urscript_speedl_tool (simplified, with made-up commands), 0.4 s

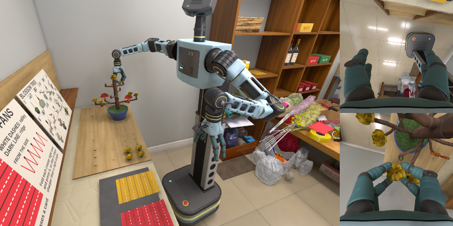R -409 460 1414, 1 100 -1, -81 1 -59, 17, tips 19 -16 130, 19 18 130, -19 17 130, -19 -15 130. L 171 465 580, 0 100 0, -49 0 87, 112, tips 19 66 131, 19 -66 131, -19 -66 131, -19 66 131. Base. Camera 751, 1 47 88, 100 -2 0

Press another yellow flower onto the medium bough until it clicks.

right: speedl(in_tool([0.001, -0.001, -0.001, 0.00, 0.00, 0.00]), a=5)
right: rq_move(250)
right: set_thumb([0.000, 0.000, 0.000])
right: set_index([0.000, 0.000, 0.000])
right: set_middle([0.000, 0.000, 0.000])
right: set_ring([0.000, 0.000, 0.000])
left: speedl(in_tool([-0.001, -0.001, 0.000, 0.00, 0.00, 0.00]), a=5)
left: rq_move(0)
left: set_thumb([0.000, 0.000, 0.000])
left: set_index([0.000, 0.000, 0.000])
left: set_middle([0.000, 0.000, 0.000])
left: set_ring([0.000, 0.000, 0.000])
set_base([0.000, 0.000, 0.000])
